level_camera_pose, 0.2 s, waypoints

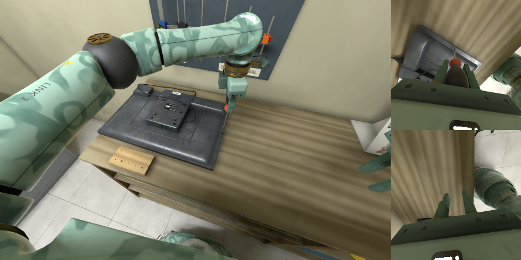R 370 295 100, -1 100 0, -20 -1 -98, 30. L 117 341 369, 3 100 -2, 0 -2 -100, 35. Base. Head 11 53. Camera 1263, 0 80 60, 100 0 0
R593574275499600500480499402030 L529585342503600498500498400035 B500500500 E500500

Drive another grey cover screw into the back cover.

L529587342502600496447497415000
